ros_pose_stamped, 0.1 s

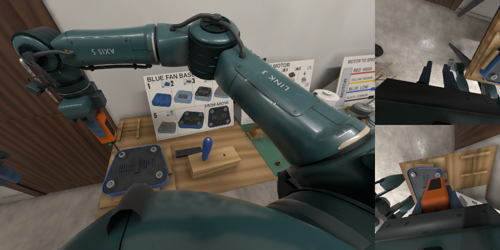R 436 131 225, 1 0 -100, 100 -6 1, 42. L 398 402 145, 0 1 -100, -12 -99 -1, 27. Base. Head -19 46. Camera 105 -27 501, 66 -23 -72, -33 -94 0
right_pose: {position: {x: 0.4365, y: 0.1314, z: 0.2245}, orientation: {x: 0.730, y: 0.684, z: 0.005, w: 0.001}}
right_gripper: {position: 0.0418}
left_pose: {position: {x: 0.3981, y: 0.4024, z: 0.1450}, orientation: {x: -0.998, y: 0.062, z: 0.001, w: 0.004}}
left_gripper: {position: 0.0272}
base: {forward: 0.0000, left: 0.0000, turn_left: 0.000}
head: {pan: -0.338, tilt: 0.799}

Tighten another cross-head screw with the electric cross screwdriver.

right_pose: {position: {x: 0.4368, y: 0.1317, z: 0.2196}, orientation: {x: 0.736, y: 0.677, z: 0.006, w: -0.001}}
right_gripper: {position: 0.0306}
left_pose: {position: {x: 0.3983, y: 0.4024, z: 0.1445}, orientation: {x: -0.998, y: 0.062, z: 0.002, w: 0.003}}
base: {forward: -0.0003, left: -0.0001, turn_left: 0.000}
head: {pan: -0.336, tilt: 0.798}
